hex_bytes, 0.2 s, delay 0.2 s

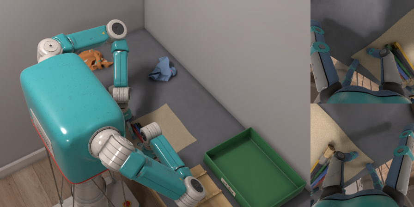R 4 1469 929, -1 100 2, -84 0 -55, 30, tips 0 -22 123, 96 0 109, 0 22 123, -95 0 110. L -123 1472 1124, 1 100 -1, 83 -1 56, 29, tips 0 22 123, 96 0 108, 0 -21 123, -94 0 110. Base. Camera 1484, 1 76 65, 100 -2 0

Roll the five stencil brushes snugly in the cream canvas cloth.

7FD80C824800800800C1A8008008008008008008008008008008008008007FD827800800800C3B800800800800800800800800800800800800800800800
